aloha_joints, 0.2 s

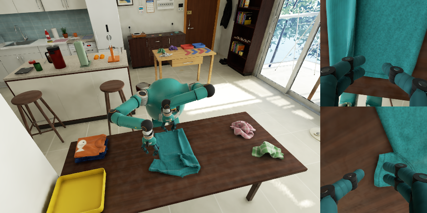R joints 112 72 -62 95 96 -98 -17, 561 -238 85, 3 1 -100, 39 92 2, 31, tips 0 -24 146, 12 23 146, -12 23 146. L joints 149 33 -92 104 -65 79 10, 388 -66 93, 3 7 -100, 5 -100 -7, 27, tips 0 23 145, 12 -21 147, -12 -22 146. Torso joints 312. Base. Camera 1280 -283 959, -81 14 -58, 20 98 -5
[2.601, 0.583, -1.599, 1.812, -1.141, 1.383, 0.167, 0.22, 0.000, 0.023, 0.145, 0.012, -0.021, 0.147, -0.012, -0.022, 0.146, 1.952, 1.261, -1.084, 1.664, 1.670, -1.713, -0.295, 0.24, 0.000, -0.024, 0.146, 0.012, 0.023, 0.146, -0.012, 0.023, 0.146, 0.312, 0.000, 0.000, 0.000]

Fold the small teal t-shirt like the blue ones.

[2.595, 0.438, -1.587, 1.724, -1.138, 1.378, 0.201, 0.22, 0.000, 0.022, 0.145, 0.012, -0.022, 0.146, -0.012, -0.022, 0.146, 1.931, 1.228, -1.090, 1.598, 1.649, -1.680, -0.277, 0.24, 0.000, -0.025, 0.146, 0.012, 0.023, 0.146, -0.012, 0.023, 0.146, 0.312, 0.000, 0.000, 0.000]
